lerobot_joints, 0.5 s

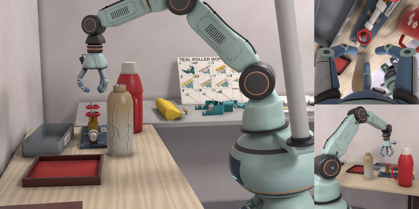R joints 20 28 72 4 70 150, 532 -187 981, 0 0 -100, -99 -17 0, 45, tips 0 -31 133, 26 15 133, -26 15 133. Torso joints 201. Base. Camera 373 1413 1227, -5 -98 -18, -100 5 0
{"j1.pos": 19.5, "j2.pos": 28.2, "j3.pos": 72.3, "j4.pos": 3.5, "j5.pos": 69.6, "j6.pos": 149.9, "grip.pos": 32, "thumb_x.pos": 0.0, "thumb_y.pos": -30.9, "thumb_z.pos": 132.7, "index_x.pos": 26.1, "index_y.pos": 14.9, "index_z.pos": 132.8, "middle_x.pos": -26.1, "middle_y.pos": 15.5, "middle_z.pos": 132.7, "t1.pos": 201.5, "forward.pos": 0.0, "left.pos": 0.0, "turn_left.pos": 0.0}

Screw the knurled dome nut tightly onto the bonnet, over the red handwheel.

{"j1.pos": 19.7, "j2.pos": 12.8, "j3.pos": 91.5, "j4.pos": 3.6, "j5.pos": 66.0, "j6.pos": 149.4, "grip.pos": 31, "thumb_x.pos": 0.0, "thumb_y.pos": -30.8, "thumb_z.pos": 132.7, "index_x.pos": 26.2, "index_y.pos": 15.1, "index_z.pos": 132.7, "middle_x.pos": -26.3, "middle_y.pos": 15.4, "middle_z.pos": 132.6, "t1.pos": 201.5, "forward.pos": 0.0, "left.pos": 0.0, "turn_left.pos": 0.0}
